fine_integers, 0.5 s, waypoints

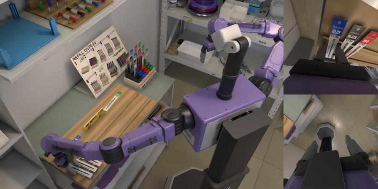R 383 -182 297, 0 0 -100, 0 -100 0, 94. L 214 707 26, -32 -28 -91, 66 -75 0, 32. Base. Camera -520 662 1265, 62 -28 -73, -43 -90 -1
38286,-18205,29671,-31400,-16,-15,9400,21356,70673,2624,27426,10263,-6070,3226,0,0,0

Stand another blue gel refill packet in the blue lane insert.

38284,-18210,29670,-31400,-17,-16,9400,21327,70615,3051,27425,10264,-6063,1526,-14,0,-4
